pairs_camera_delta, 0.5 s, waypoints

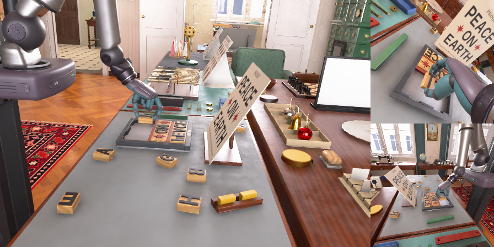R -139 -30 1078, -5 93 36, 100 7 -3, 47, tips 15 16 124, 23 77 125, 7 77 125, -10 42 56, -22 41 52. Base. Camera 434, 5 -93 -36

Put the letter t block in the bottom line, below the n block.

position x=+0 y=+17 z=+7 rotation rx=-0.7 ry=+0.6 rz=-0.5 grip=-14 thumb thumb_x=+1 thumb_y=+12 thumb_z=-2 index index_x=-1 index_y=-6 index_z=-1 middle middle_x=+0 middle_y=-5 middle_z=-1 ring ring_x=+0 ring_y=+0 ring_z=+0 little little_x=+1 little_y=-1 little_z=+1 | base forward=+0 left=+0 turn_left=+0.0
